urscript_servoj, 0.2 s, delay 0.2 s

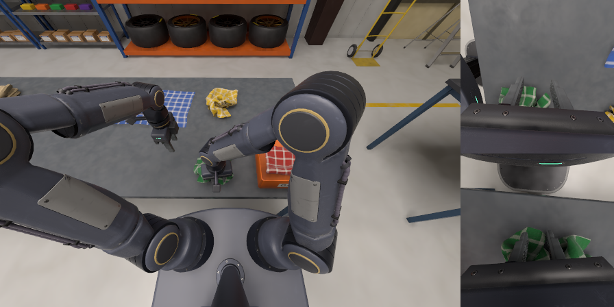R joints -54 42 -8 116 -14 39 50, 292 49 834, 0 -1 -100, -17 99 -1, 31. L joints -18 12 -14 109 -20 62 -76, 399 230 952, 0 0 -100, 100 0 0, 46. Torso joints 452. Base. Head 0 58. Camera 40 1 1452, 53 0 -85, 0 -100 0
servoj([-0.9431, 0.7325, -0.1347, 2.0184, -0.2368, 0.6803, 0.8692]) # right
rq_move(182) # right
servoj([-0.3097, 0.2164, -0.2417, 1.8951, -0.3435, 1.0844, -1.3307]) # left
rq_move(147) # left
set_torso([0.452])
set_base([0.000, 0.000, 0.0000])
set_head([-0.0012, 1.0112])

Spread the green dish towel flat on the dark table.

servoj([-0.9375, 0.7329, -0.1300, 2.0276, -0.2374, 0.6629, 0.8617]) # right
rq_move(194) # right
servoj([-0.3101, 0.2153, -0.2416, 1.8952, -0.3436, 1.0854, -1.3306]) # left
